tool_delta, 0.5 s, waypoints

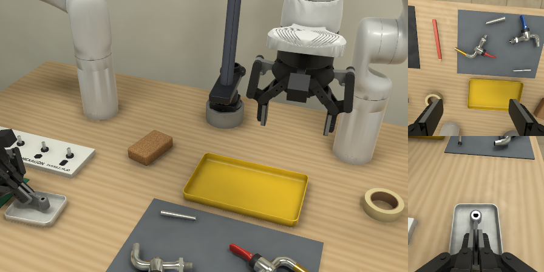R -351 599 664, 63 76 -15, -23 0 -97, 3. L 139 360 558, 0 100 0, -96 0 27, 85. Camera 647, 1 57 82, 100 -1 0

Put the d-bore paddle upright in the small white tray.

R492500511500500500516 L500500500
